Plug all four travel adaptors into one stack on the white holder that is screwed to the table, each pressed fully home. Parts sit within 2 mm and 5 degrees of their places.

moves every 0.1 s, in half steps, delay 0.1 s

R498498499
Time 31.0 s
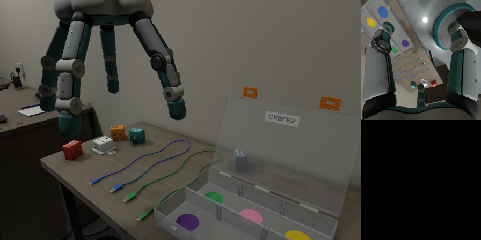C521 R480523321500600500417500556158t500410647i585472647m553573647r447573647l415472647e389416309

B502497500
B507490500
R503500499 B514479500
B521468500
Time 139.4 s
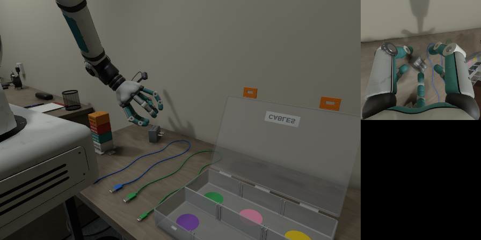C521 R471573448569572491485502401065t500460647i538488646m524533646r476532647l461488647e432455381

R499506497471464498500
R499502497480474499500
R501500498489486499500
R501498498496496500500
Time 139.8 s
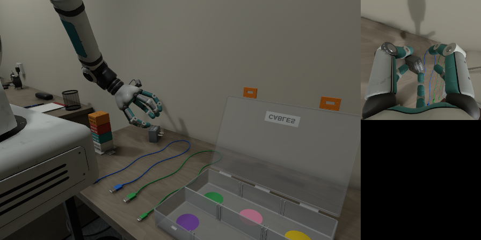C521 R471575448572569495513479403065t500460647i538488646m524533646r476532647l461488647e431457382

hold
R501498498500500500500
hold
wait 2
R502500488500508500500
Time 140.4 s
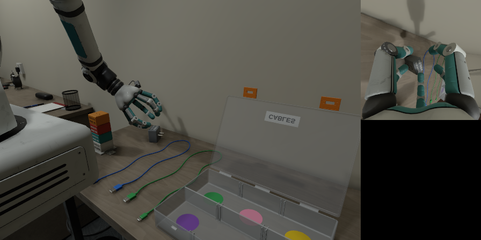C521 R471575448572569494514478404065t500460647i538488646m524533646r476532647l461488647e431457382

R502502479500514500500
R504510475500520500500
R507520479500522500500
R510532485500514500500
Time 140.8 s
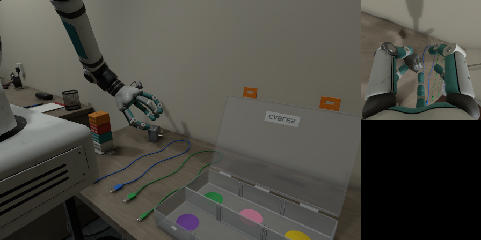C521 R472576445571569488505478403065t500460647i538488646m524533646r476532647l461488647e432458383

R510536489t500502500i499500500r501499500l502500500
R508532493t500505500i496501500m498497501r503496500l505501500
R507524495
R504512497i496501500m497497500
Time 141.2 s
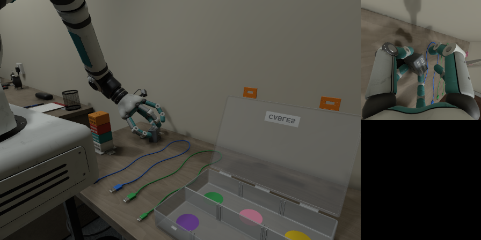C521 R474584442570569483499477403060t500463647i536488646m524532647r478530647l464488647e433464386

R502504496i498501499m499498499r501498499l501501499
Ri499500500m498498500r500499500l499500500
Rt500502500m499499500r501499500l500500501
Rt500505500i497501500m497497500r502497500l502501501
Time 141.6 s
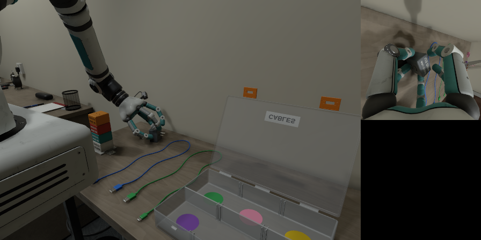C521 R474585443570570484499478403055t500465647i534489646m521529646r479528646l468490645e433464386

Rt500505500i496501500m497496500r503496500
Rt500505500i501500500r499500500l498500500
Rt500501500i499500500m499499500r500499500l501500500
Rt500504498i494502498m497495498r504495498l505502498
Rt500507497i489503496m494492496r507490496l510503497
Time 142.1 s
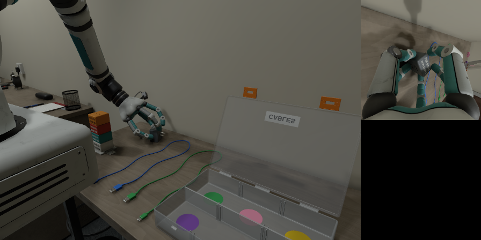C521 R474585442570569483499478403050t500469647i534489647m520528647r480528647l469490646e433464386

Ri489504496m493491495l511504496
Rt500507497
Ri490503497
Rm493493497r506490496l509503497
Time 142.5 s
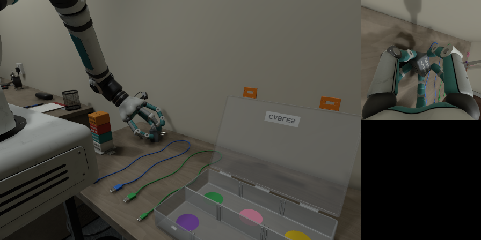C521 R474585442570569483499478403048t500470646i532490646m520526646r481527646l471491646e433464386

Ri490502497
hold
Rt500505498i493501498m494495498r504493497l507502498
Rt500502499i498500499m498498499r501497499l502501499
Rt500499500i501500500m500500499r500501500l499500500
Rm500501500
Rt500499500m500501500r499501500l498500500
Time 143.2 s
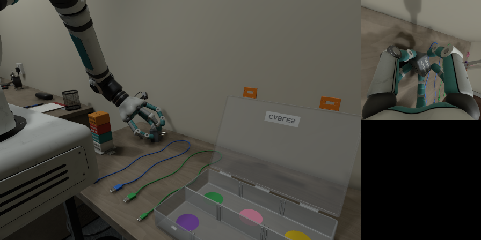C521 R474585442570569483499478403050t500469646i533490646m521527646r481527647l471491645e433464386

Rt500499500i501499500m500501500l498499500
Rt500497500i503499500m501502500r498502500l496499500
Rt500492500i507497500m504506500r496505500l491497501
Rr496504500l489496501
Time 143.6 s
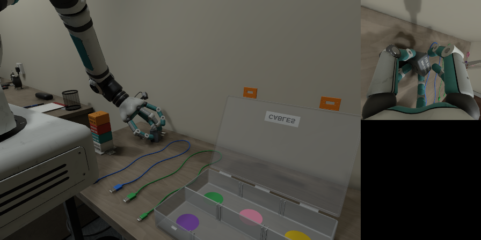C521 R474586442570569483499478403053t500467646i535490646m522528646r480529647l470490645e433465386

Ri503498500m502504500l487496502
Rt500498500m500501500l487496502
Ri498500500l486495502
R498500499m499499500l486495502
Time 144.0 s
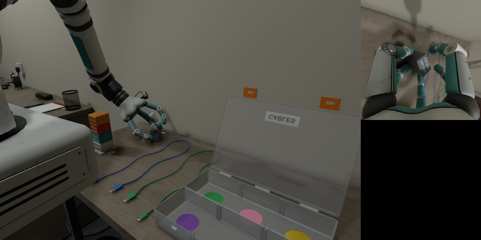C521 R474585442570569483499478403065t500460647i540487646m525533646r476533647l466489645e433464386

R496492498l485495503
R494482499l485495503
R493470501l488496502
R493460505
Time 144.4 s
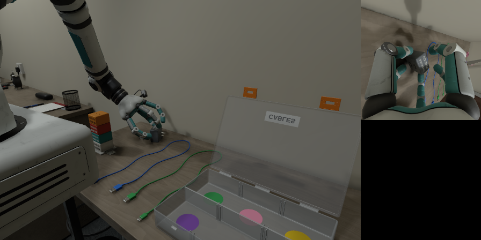C521 R473582443570569483499478403065t500460647i538488646m524532646r476533647l453485648e433462385

R493460512l505502499
R496466520l509503499
R499478524l509503499
R501490523l506502499
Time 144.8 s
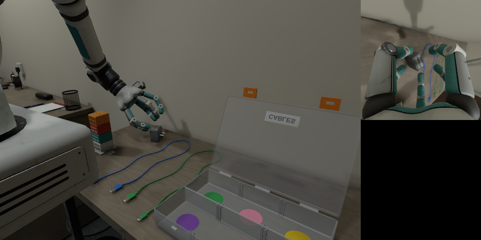C521 R472575446570569483499478403065t500460647i538488646m524532646r476533647l457486647e432460384

R502496513
hold
hold
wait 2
R503498486502502501500
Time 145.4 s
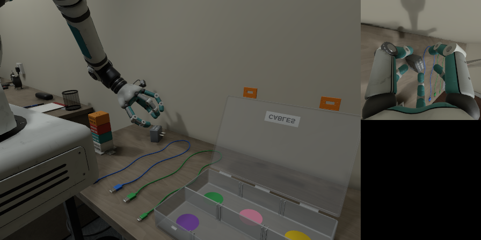C521 R472575449570569483499477403065t500460647i538488646m524532646r476533647l461488646e432462385

R504502475
R508510468500502500500
R510520469
R511532479500502500500
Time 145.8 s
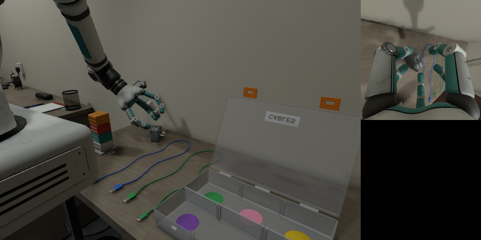C521 R473576445570569483498478402065t500460647i538488646m524532646r476533647l461488646e433460384

R511536488t500502500m499499500r501498500l501500500
R508532493t500505500i496501501m497497500r503496500l504501500
R506524494
Ri496501500m498497500l504501500
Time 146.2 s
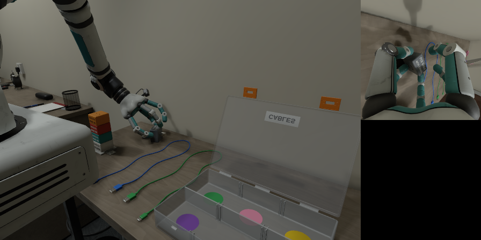C521 R475584442570569482497478403059t500463647i537488647m522531646r478530647l463488646e434464386

R502502496t500503499i496502498m497496499r503495498l504502499
Rt500501500i499500500m500499500r500499500l501500500
Rt500503500i497501500m499499500r502498500l502501500
Rt500504501i497501501m498497501r502497501l503501501
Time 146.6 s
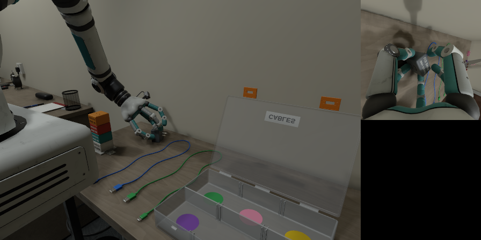C521 R476585442570570482497478403052t500466646i533489646m520528646r480527646l468489646e434464386

Rt500504500i496501500r503497500
Rt500499500i501500500m499499500r501500500l499500500
Rt500503498i495502498m497497498r503496498l504501498
R501498498t500507497i490503496m494493496r505492496l509503496
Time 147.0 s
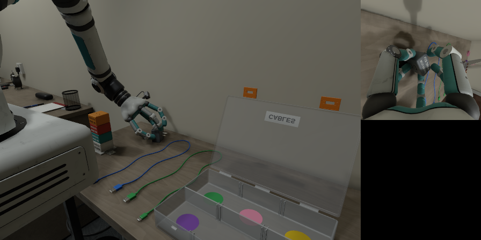C521 R476585442570569482497478403050t500468646i532490647m520527647r481526647l469490646e434464386

Rt500508497i488503496m493492496r506490496l511503496
Ri490502496
Ri491502497r506491496
Rl509503497
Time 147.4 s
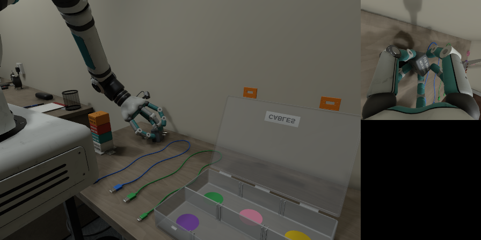C521 R476585442570569482497478403047t500469646i530491646m519526646r482526647l470490646e434464386

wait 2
R499482497508504497500
R499464497518508496500
R496442495528514494500
R493430492535518494500
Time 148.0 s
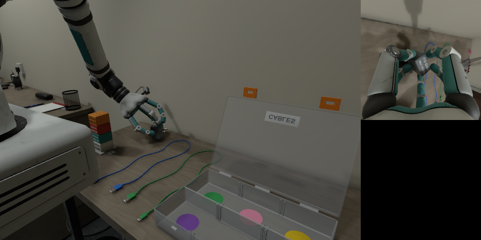C521 R475578442571569486491490401047t500469646i529491646m518525646r481525647l471491645e434458383

R487418491545522492500
R481412488554524492500
R473414483558526497500
R466422480559526500500
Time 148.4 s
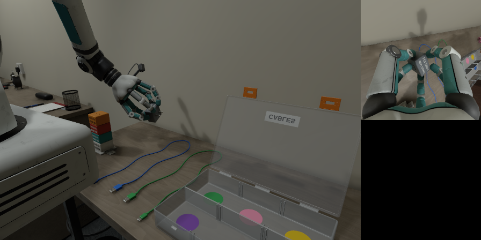C521 R471561440572569501474528408047t500469646i529491646m518525646r481525647l471491645e431442371

R458434478560524502500i492501497m495494497r507491495l506502497
R451444477561524505500
R449454473561524509500
R445462471559522513500
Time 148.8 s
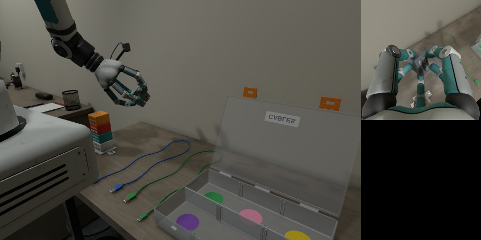C521 R461548436572567519458563435046t500469646i529490646m518525645r481525646l472491645e428430357

R442472469558522519500
R439480470556522523500
R439490470554524526500
R439498470552524530500
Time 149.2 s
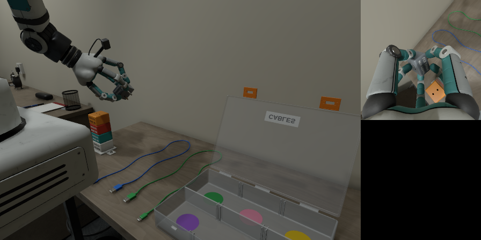C521 R447544430565566536439575473046t500469646i529490646m518525645r481525646l472491645e425424345

R443506470550524533500
R447510472547526539500
R454514476544528541500
R463518480542530540500
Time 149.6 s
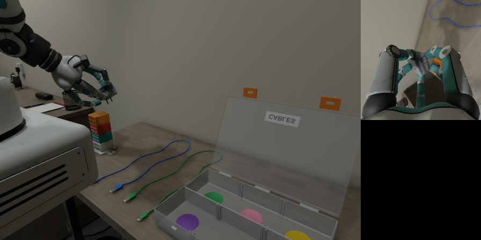C521 R435546425555567549419558511046t500469646i529490646m518525645r481525646l472491645e423421339

R472520485538532540500
R481518490531532539500
R490512493524526531500
R498508495516518522500
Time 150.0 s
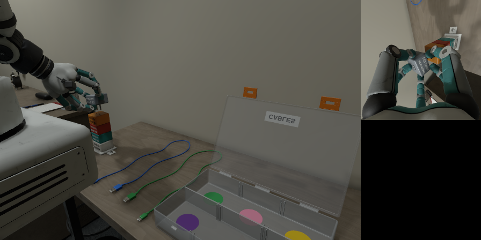C521 R430550423549569553413532539046t500469646i529490646m518524645r481525646l472491645e422421339

R501504498510510512500t500508497i493501498m495496498r506490495l506502499
hold
hold
hold
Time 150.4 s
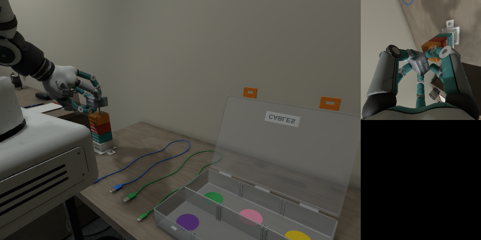C521 R430551423547569554414523546046t500468646i529490646m518525645r481525646l472491646e422421339

hold
R499500497501502498500
R497504496506504494500
R497506496506504492500
R499506497
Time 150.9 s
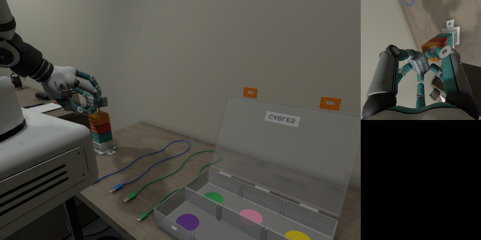C521 R430552423550567555416524548046t500468646i529490646m518525645r481525646l472491646e420423341

R501504498
R503504499
R501506498
R501506498
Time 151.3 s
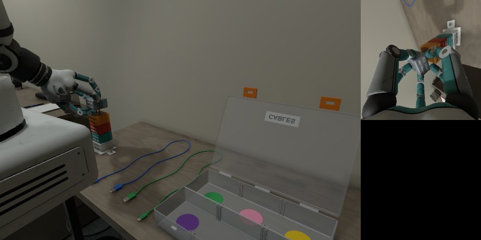C521 R430553423551566555416525549046t500468646i529490646m518525645r481525646l472491646e419423343

R501508498
R501508498
R501510498
hold
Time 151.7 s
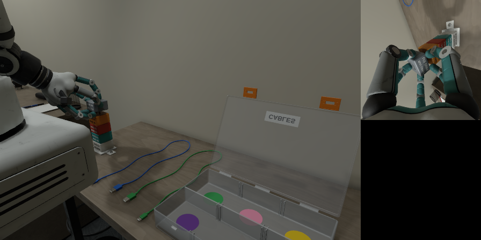C521 R430555423551565555416525549046t500468646i529490646m517525645r481525646l471490646e418424345

R501498498i495501498m497496499r508491495l507502497
hold
hold
hold
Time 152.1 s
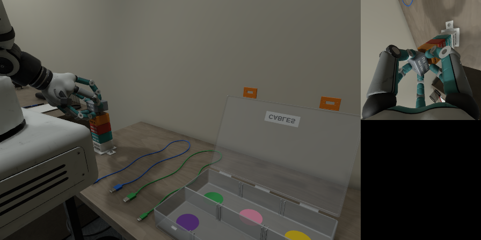C521 R430555423551566555416525548046t500469646i529490645m517524645r481525646l472491646e418424344

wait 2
R502498496m498497499r507491496l506502498
R502496496t500504498i498500499m499498499r503496498l502501499
R501494498t500499500i500499500m500499500r499500500l499500500
R501490498m500501500
R502484496493502501500t500499500i501500500m500501500r499500500l498499500
R500480496486504504500t500499500i501500500m500501500r500501500
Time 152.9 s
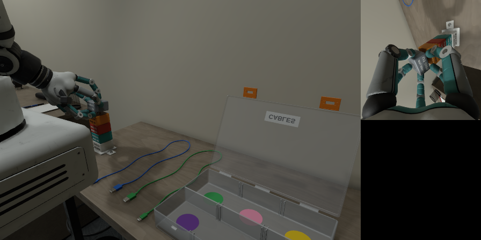C521 R430554423551567554416526548049t500467646i530490646m519526646r480526647l471490645e419423343

R497476494478506511500t500498500i502499500m501501500r499501500l497499500
R494474490471506516500t500496500i503498500m502503500r498503500l496499501
R493478487470502523500
R491484486472498528500i503499501m502503501l496499501
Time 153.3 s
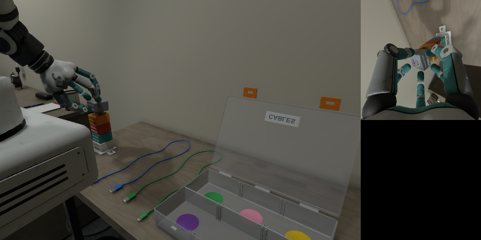C521 R428549421544581538415525546055t500463646i533489646m520528646r479529647l467489646e425420336

R492492489474496532500t500499500i503500500
R494498490479496532500i502500500m502502500r499501499
R497502492485496524500m501501500r500501500
R500502496491498518500m501501500l499500500
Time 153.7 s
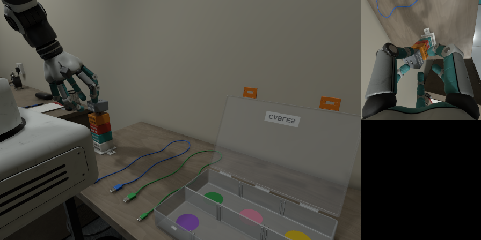C521 R426549418525593525410513541059t500463646i535488646m522530646r478530646l465489647e429418333

R501512498
R501522498
R502524496
R502522496
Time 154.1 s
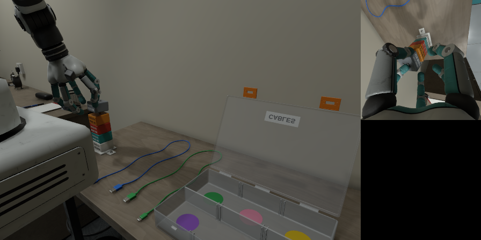C521 R426552419521595524409510541059t500462646i535488646m522530646r478531647l464489646e430419335

R502524496
R502526496
R504526497l498499502
R505530496496498503500
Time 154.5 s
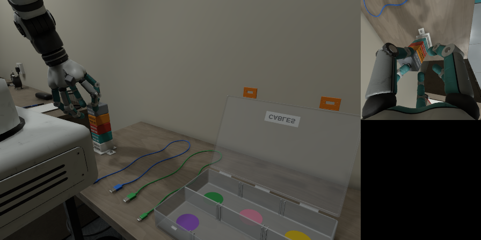C521 R426555419522594525409510541059t500462646i535488646m522530646r478531647l465488644e429420337

R505536496l497499504
R505540496l497500505
Rl497500507
Rl497501508
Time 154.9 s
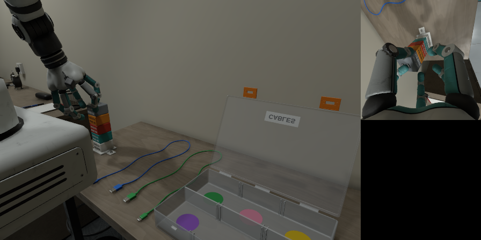C521 R425556419523593528409510540059t500462646i535488646m522530646r478531647l464487642e428420338

hold
Rl497502509
R507534495l496502509
R507512495
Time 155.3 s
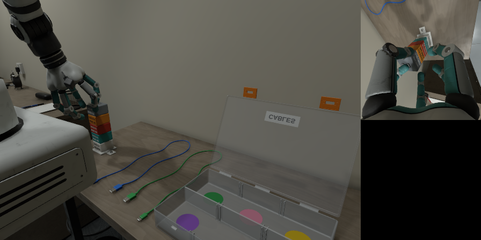C521 R425555419523593529409510540059t500462646i535488646m522530646r478531647l465487644e428420338

R507490495l494502508
R506472497
R505454496l496500501
R503428486l503500496
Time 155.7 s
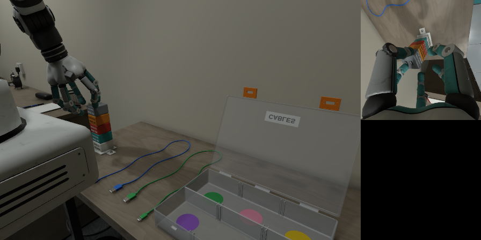C521 R426549418521595524409510540059t500462646i535488646m522530646r478531647l460489652e430418332

R501414478l504499495
R502412467
R501422460
R501440464
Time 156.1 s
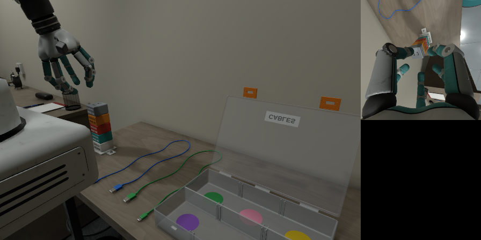C521 R426533413520595524409510540059t500462646i535488646m522530646r478531647l464488647e433415320

R502462471
R501482485
R501494494
hold
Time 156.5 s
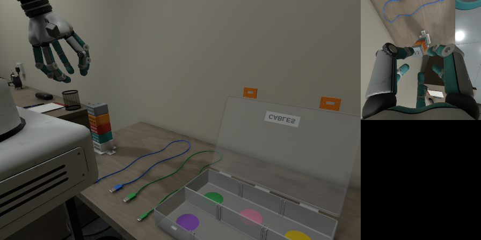C521 R426526408520595524409510540059t500462646i535488646m522530646r478531647l464488647e436414309

hold
hold
hold
R503500499
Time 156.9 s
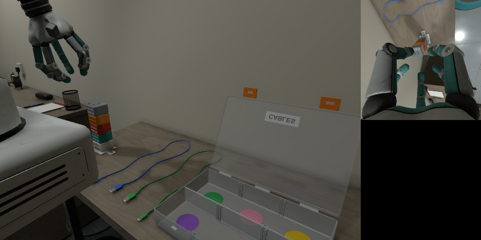C521 R426526408520595523409510540059t500462646i535488646m522530646r478531647l464488647e436414309

hold
hold
hold
hold
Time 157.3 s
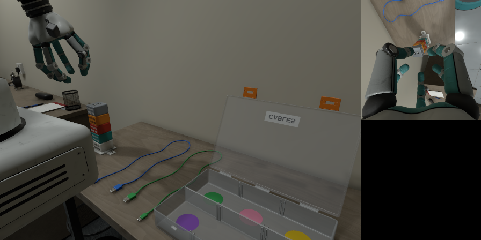C521 R426526408520595523409510540059t500462646i535488646m522530646r478531647l464488647e436414309

done
